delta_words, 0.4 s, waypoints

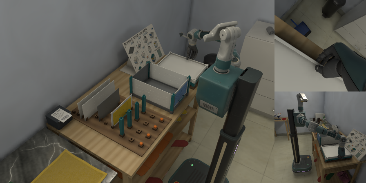R 419 1146 1798, -26 88 -39, 51 47 73, 7, tips 16 42 124, 22 63 127, 3 64 126, -11 61 122, -27 59 109. Base. Camera 2010, 0 64 77, 100 0 0

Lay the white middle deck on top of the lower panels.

R left 9 up 59 near 15 tipaway 11 tipright 7 close 7t503525488i499488496m501487495r500491498l500500500 B500500500
